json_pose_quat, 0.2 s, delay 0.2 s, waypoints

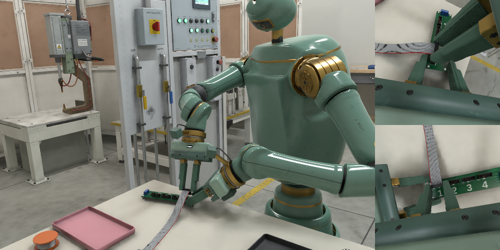R 482 238 48, 24 36 -90, 83 -56 0, 22. L 469 245 16, 67 -46 -59, -57 -82 0, 39. Camera 654 1051 415, -21 -95 -23, -97 23 -4
{"right": {"position": [0.482, 0.238, 0.048], "rotation": [0.105, -0.862, -0.456, -0.197], "gripper": 0.022}, "left": {"position": [0.469, 0.245, 0.016], "rotation": [0.135, 0.849, -0.268, 0.435], "gripper": 0.039}}

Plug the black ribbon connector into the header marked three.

{"right": {"position": [0.499, 0.227, 0.049], "rotation": [0.105, -0.862, -0.456, -0.195], "gripper": 0.000}, "left": {"position": [0.467, 0.246, 0.013], "rotation": [0.138, 0.854, -0.266, 0.425], "gripper": 0.029}}
